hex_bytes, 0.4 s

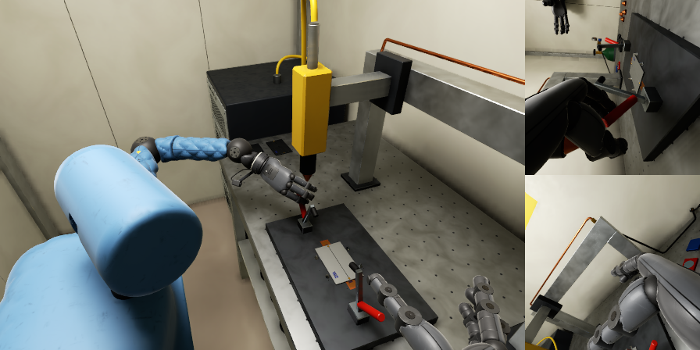R 178 325 217, 5 6 100, 99 12 -5, 96, tips 17 -13 122, 29 106 123, 6 107 125, -18 107 121. L 88 560 686, 77 63 13, -35 23 91, 37, tips 17 -18 123, 25 -68 124, 6 -75 125, -15 -76 121. Camera 645, -3 58 82, 100 5 0

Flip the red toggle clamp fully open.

7F98187D27F980180000080080080080080080080080080080080080082D84884684C80B7BBA618008008008047CE806800800800800800800
